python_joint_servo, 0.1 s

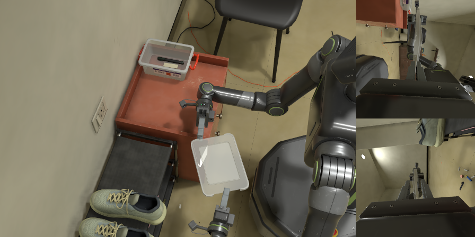R joints 25 -5 75 88 -89 9, 511 50 565, -12 99 1, 0 1 -100, 28. L joints -4 41 97 130 -87 1, 370 251 569, 0 -100 0, 0 0 100, 3. Torso joints 343. Camera 366 824 1956, 15 -51 -85, -97 -25 -2
right.servo_j([0.441, -0.081, 1.312, 1.531, -1.555, 0.162])
right.gripper.move(0.028)
left.servo_j([-0.065, 0.711, 1.692, 2.278, -1.513, 0.021])
left.gripper.move(0.003)
torso.move(0.343)

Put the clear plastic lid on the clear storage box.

right.servo_j([0.507, -0.095, 1.206, 1.532, -1.580, 0.121])
left.servo_j([-0.066, 0.711, 1.691, 2.279, -1.513, 0.019])
left.gripper.move(0.000)
